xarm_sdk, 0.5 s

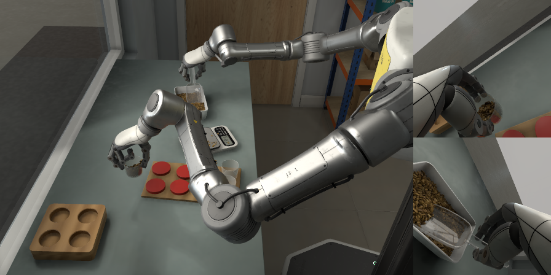R 772 -336 92, 22 -35 -91, 88 48 2, 15, tips 16 35 134, 26 66 135, 7 66 135, -11 47 60. L 722 225 107, 0 -1 -100, -93 -37 1, 46, tips 13 -19 134, 25 -81 135, 7 -80 135, -11 -47 60. Base. Camera 210 950 863, 29 -74 -61, -93 -36 0
right.set_servo_cartesian([772.1, -336.4, 91.9, 178.5, 24.5, 118.1])
right.set_gripper_position(122)
right.move_thumb(16.0, 35.2, 134.0)
right.move_index(26.0, 66.4, 134.9)
right.move_middle(6.6, 66.2, 134.7)
right.move_ring(-11.2, 46.5, 60.3)
left.set_servo_cartesian([722.4, 225.4, 107.1, 179.7, -0.2, -68.5])
left.set_gripper_position(375)
left.move_thumb(13.4, -18.6, 133.8)
left.move_index(25.4, -81.0, 135.2)
left.move_middle(6.5, -80.3, 135.1)
left.move_ring(-10.7, -46.8, 60.4)
base.move(0.0, 0.0, 0.0)

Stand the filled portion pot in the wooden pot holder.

right.set_servo_cartesian([761.3, -314.9, 75.8, 178.8, 7.9, 118.1])
right.set_gripper_position(3)
right.move_thumb(15.0, 59.2, 125.0)
right.move_index(23.9, 53.9, 130.4)
right.move_middle(5.9, 55.6, 130.0)
right.move_ring(-11.2, 45.7, 60.8)
left.set_servo_cartesian([767.2, 348.5, 108.5, 179.9, 0.0, -52.8])
left.set_gripper_position(253)
left.move_thumb(14.1, -32.1, 132.0)
left.move_index(24.9, -74.5, 134.3)
left.move_middle(6.5, -73.8, 133.5)
left.move_ring(-10.7, -46.9, 60.4)
